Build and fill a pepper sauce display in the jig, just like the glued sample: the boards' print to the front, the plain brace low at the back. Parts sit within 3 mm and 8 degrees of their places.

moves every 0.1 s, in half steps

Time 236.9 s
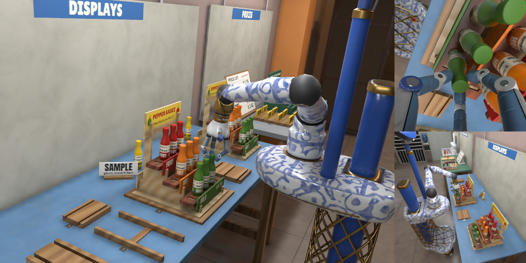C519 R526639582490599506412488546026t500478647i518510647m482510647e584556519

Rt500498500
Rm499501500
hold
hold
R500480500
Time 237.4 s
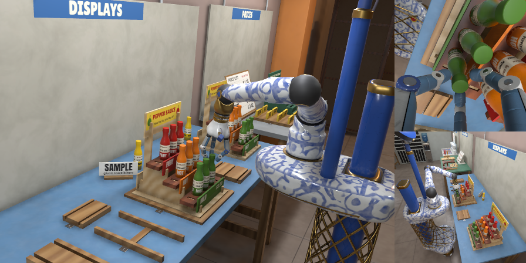C519 R526639582490599506412488546033t500476646i521512647m479512647e584556519

R501458498t500497500i502501500m498501500
R504436498
R507424501502500501500i502501500e527476504
R509412508503500503500t500495500i505503500m495503500e530474504
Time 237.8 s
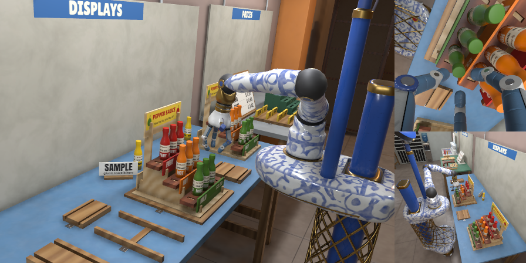C519 R527627582489599506412487546037t500473646i523513647m477513647e589550520

R513406516503500503500t500498500i502501500m498502500e529470508
R521406528t500493500i506504500m494504500e521464515
R528412538500500500500t500498500i502501500m498501500e513464518
R534426550t500493500i506504500m494503500e503462525
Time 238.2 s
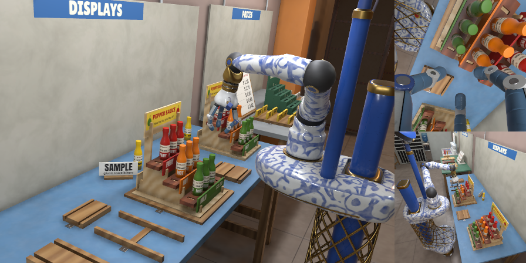C519 R531608587487599507412485545048t500467647i528516647m472516647e594543523

R537444559500500497500t500495500i505503500m495503500e493464531
R537474563499500494500t500495500e483470530
R532502559e476476530
R523520544e480486522
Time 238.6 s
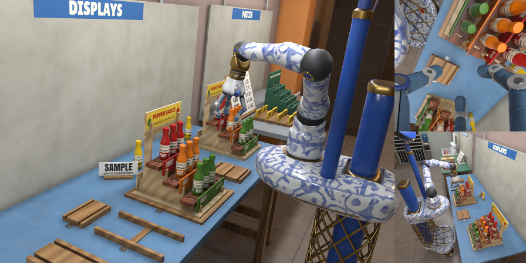C519 R538601599489599505412488545059t500462647i532519647m468519647e592537529

R515524530500500497500e483494512
R507516513e488500506
Re497500500
hold
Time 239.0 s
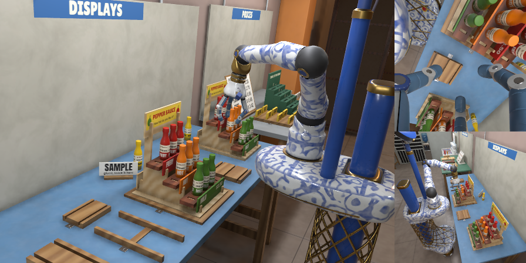C519 R540605603490599505412489545060t500462647i533519647m467519647e589536531

hold
hold
hold
hold
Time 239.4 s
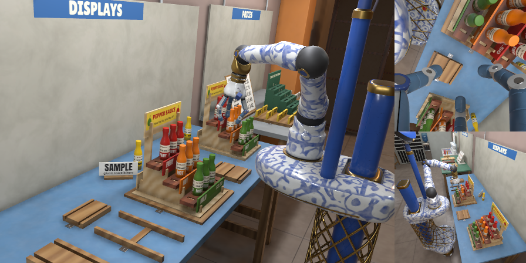C519 R540605603490599505412489545060t500462647i533519647m467519647e589536531

hold
hold
hold
hold
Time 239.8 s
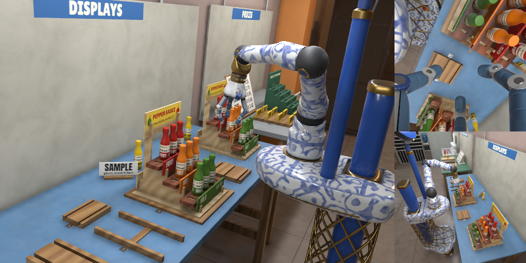C519 R540605603490599505412489545060t500462647i533519647m467519647e589536531

done
